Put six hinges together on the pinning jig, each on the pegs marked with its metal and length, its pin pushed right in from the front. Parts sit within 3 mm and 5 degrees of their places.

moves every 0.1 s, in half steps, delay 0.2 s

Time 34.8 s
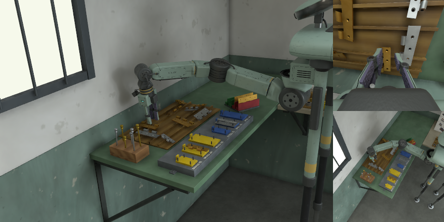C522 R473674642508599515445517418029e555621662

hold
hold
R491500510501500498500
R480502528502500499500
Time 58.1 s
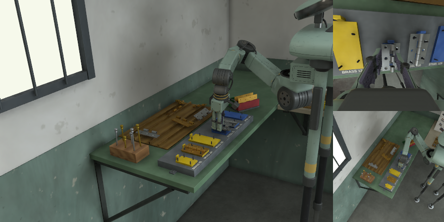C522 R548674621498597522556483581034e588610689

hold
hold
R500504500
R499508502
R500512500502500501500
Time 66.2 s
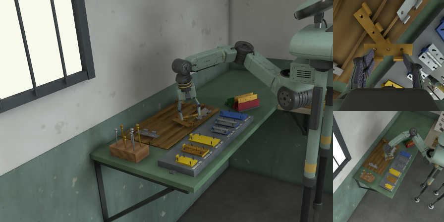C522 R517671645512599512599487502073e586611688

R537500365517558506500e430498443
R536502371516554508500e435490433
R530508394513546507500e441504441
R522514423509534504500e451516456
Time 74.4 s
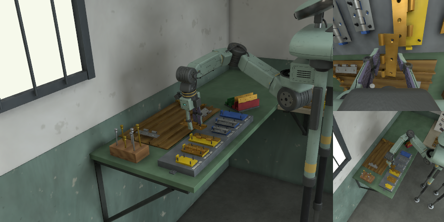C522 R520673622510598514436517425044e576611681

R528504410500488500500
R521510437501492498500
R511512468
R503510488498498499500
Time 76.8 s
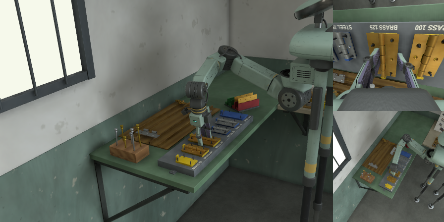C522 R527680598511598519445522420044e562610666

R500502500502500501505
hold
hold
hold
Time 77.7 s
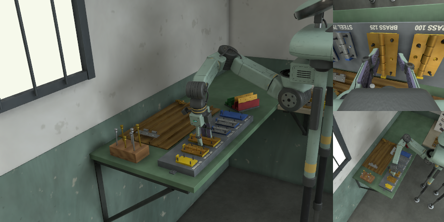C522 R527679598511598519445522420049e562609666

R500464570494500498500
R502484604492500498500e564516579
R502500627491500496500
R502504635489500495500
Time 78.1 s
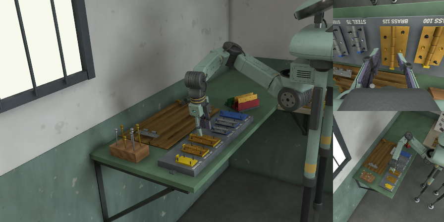C522 R528671608512598516445520419045e568607671

R501502639489498495500
R502502635489498495500
R503504639489498495500
R503504637488500497500
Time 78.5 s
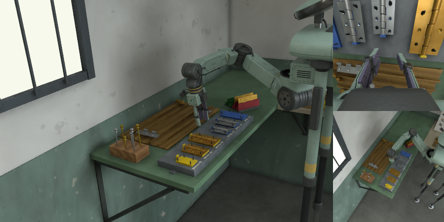C522 R528671635515599509446515417045e584613688

R502502635490500497500
R502502635491498496500e554508522
R502504637491498496500e546496514
R503502637491500496500e534500511
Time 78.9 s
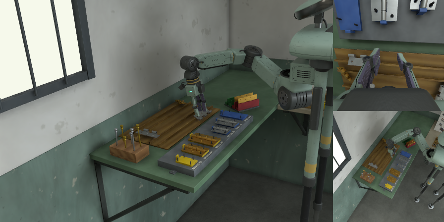C522 R529672663517599500447509416045e600619698

R502502635490500497500
R502504635488498497500e507506504
R501504632490498497500e495494497
R500504626492498498500e481500495
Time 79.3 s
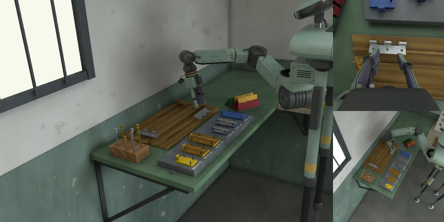C522 R530673695520597490448503415045e608620701

R502510604494500498500
R503520575494500498500
R503518538
R499512510
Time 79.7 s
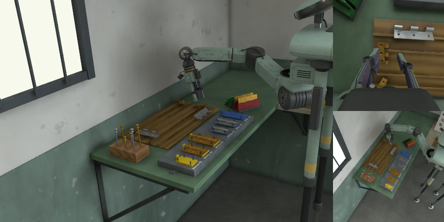C522 R531674715522596485448498415045e605621700

hold
hold
hold
R500500500
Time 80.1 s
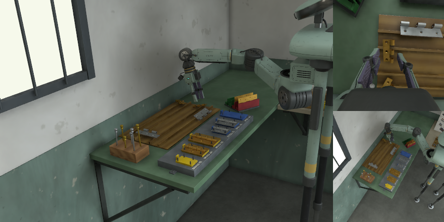C522 R531676718522596484448498415045e604623701

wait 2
R503512497501500498500
R503526495
R506536493501498498500
R508534494
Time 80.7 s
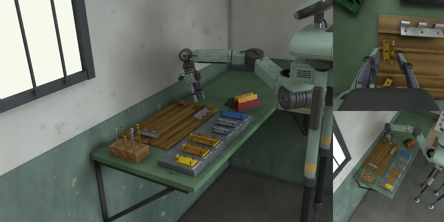C522 R531678717522596485448499415045e604623701

R507526496
R505516497
R502508499
R500504500
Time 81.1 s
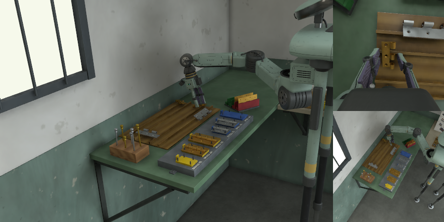C522 R533684716523596485449499414045e606626702

R500504500501500498481
hold
hold
hold
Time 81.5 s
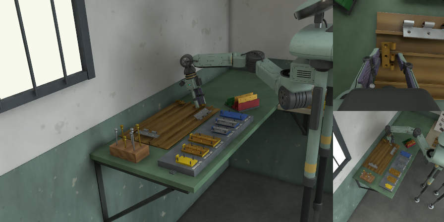C522 R532685716523596485449499414042e605626702

R501504502502500501500
hold
hold
R502504501501500498490
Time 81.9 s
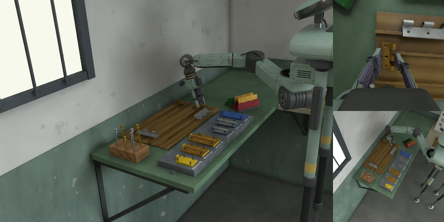C522 R532685716523596485449499414034e606626702

hold
hold
hold
hold
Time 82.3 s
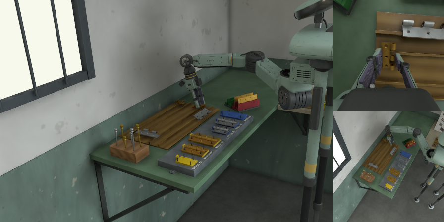C522 R532685716523596485448499414033e605626702

R502492501
R502476501
R500448494499496502500
R497432481499490504500
R491442446494470507500
R484466409491452510500
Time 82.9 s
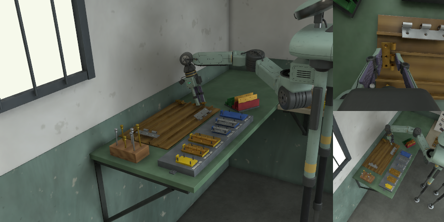C522 R533678715523596486450499413033e606622701

R479488381488436513500
R477496368488430513500
R478500364486428513500
R476500363488426513500e475496492
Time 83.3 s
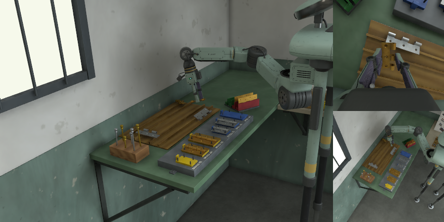C522 R530672700521597488478493403033e607620701

R477500366488426513500e469484486
R476498362488424513500e457490483
R476500363488424513500
R476500362491424512500
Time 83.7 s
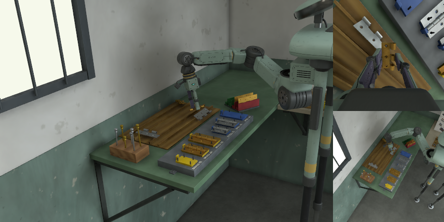C522 R525672672517598491530486406033e602619699

R476500363493426513500
R478500364493426513500
R478500362493424511500
R476500362493424511500
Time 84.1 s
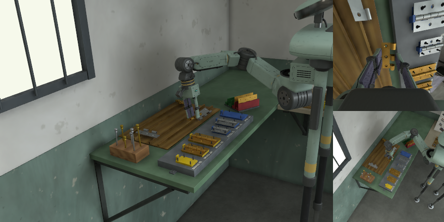C522 R520671644513599493575486435033e590620694

R476498363495426511500
R478500364496424509500
R478500364497424510500
R476500363497424510500
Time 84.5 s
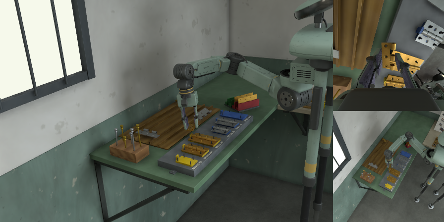C522 R515671616509599495598490483033e573623684

R477500366497426510500
R477500366500426508500
R477500368500426508500
R478500370500428506500
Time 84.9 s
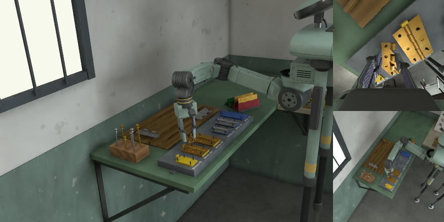C522 R511671588505600497593496537033e556624665

R482508394500440506500
R486514426500458506500
R491514463499478504500
R495510486
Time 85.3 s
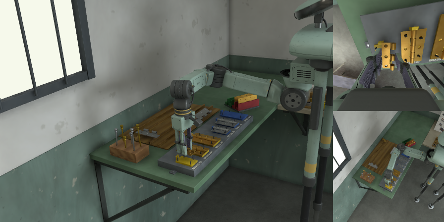C522 R506672563502600500565499576033e545624643

hold
R499502502500500500500
hold
hold
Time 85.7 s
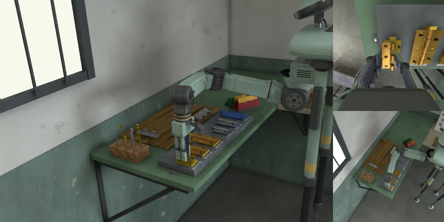C522 R505674558500600500557500582033e544626639

hold
R500502500
R498506501501500502500
R498512501
R500516500
R500518500
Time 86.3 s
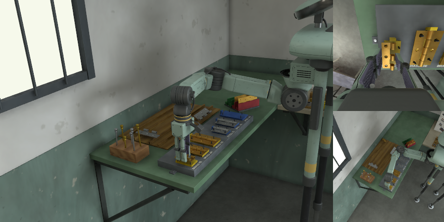C522 R505675558499600501557500582033e544626639

R500516500
R500510500
R500504500
R500502500
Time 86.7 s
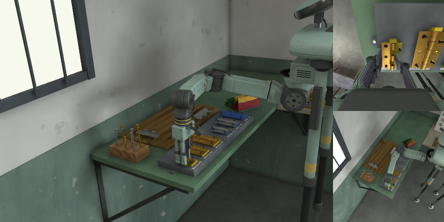C522 R505679558499600501557500582033e543627639

hold
hold
R500502500500500500510
R500502500500500500506
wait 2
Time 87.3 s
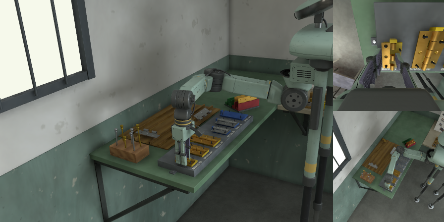C522 R505679558499600500557500582035e543628639

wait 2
R500492500
R501480502
R501462513
R500456531498502501506
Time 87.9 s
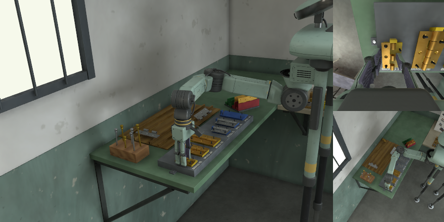C522 R505679558499600501557500582040e543627639

R501468568498504501500
R501486606498508501500
R502498629497510503500
R504502635495510503500
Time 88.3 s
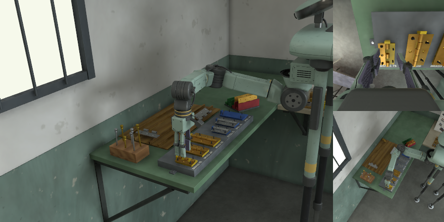C522 R505671565498600499558502582046e546624645

R503502637495510503500
R504502635496510501500
R504502635498510501500e570522589
R503502639498510501500
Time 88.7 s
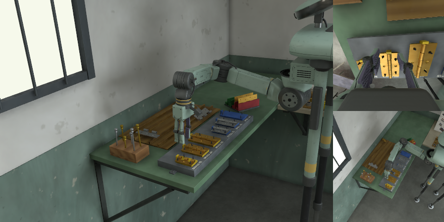C522 R506671592495600496563506577046e558626669

R502502637497510503500
R503502639497510503500
R503502637495510503500
R502502635496510501500
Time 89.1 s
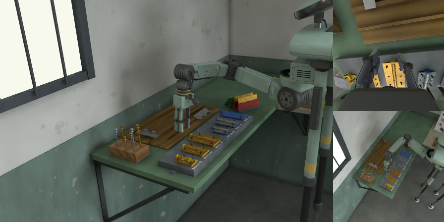C522 R507672620493600494568509572046e573630686

R503502639496510501500
R503502639497510503500
R503502639497510503500
R504500635497510503500
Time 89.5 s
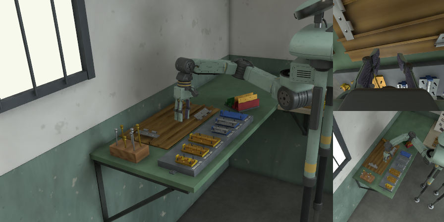C522 R508672651490599490573514567046e593635699

R503502637496510501500
R504502635496510501500
R503502637495510503500
R503502637497510503500
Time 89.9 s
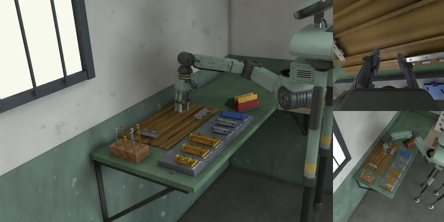C522 R509672676488599488577517561046e601637702

R502502635497510503500
R502502637497510503500
R502502635497510503500
R502504629498510501500
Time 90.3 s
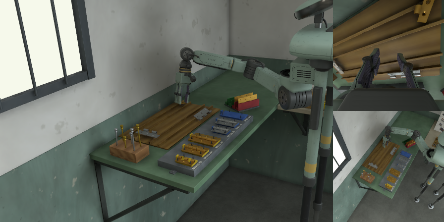C522 R510673704486598485581520555046e605638703

R499510605498508501500
R496518571
R495518536500502500500
R495512513502502501500
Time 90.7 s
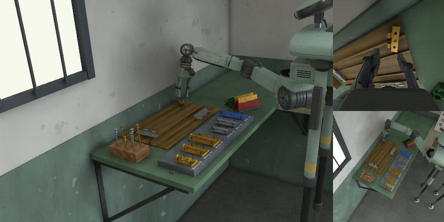C522 R510674730483597482584523549046e599636701

hold
R499502498
hold
hold
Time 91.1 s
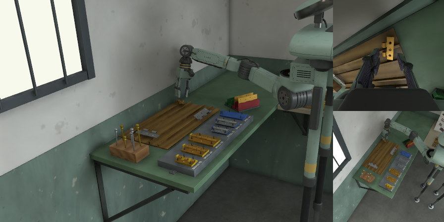C522 R510676735483597483584524548046e597637700

hold
R497512497
R493524494
R492532492498500501500
R492532492
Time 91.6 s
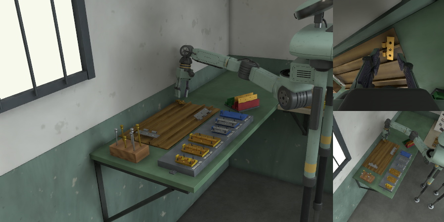C522 R510677734482597483584524548046e597637701

R496524493
R497518495
R498508499
hold
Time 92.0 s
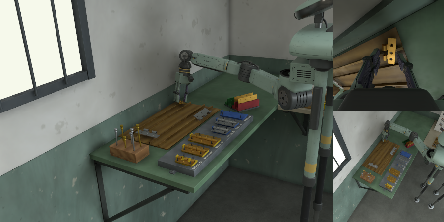C522 R508684733482597482584525548046e597641701

hold
hold
R500500500500500500481
hold
hold
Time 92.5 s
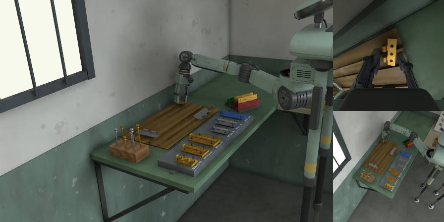C522 R508684733482597482584525548046e597641701

hold
hold
hold
hold
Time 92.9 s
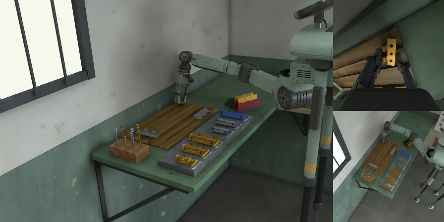C522 R508684733482597482584525548034e597641701

R500500500500500500490
hold
hold
hold
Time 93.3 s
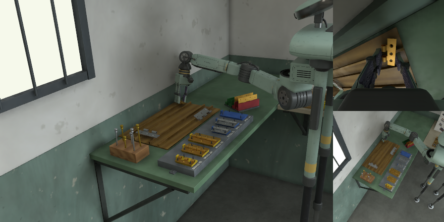C522 R508684733482597482584525548034e597641701

hold
R500488500
R501474498
R500454492
R501448480
R502460447500496500500
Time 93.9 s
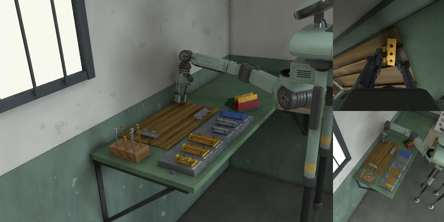C522 R508682733482597482584525548034e597640701

R500478411500492500500e530508512
R502494381501490498500e532520512
R501498368499490498500
R502498364498490499500
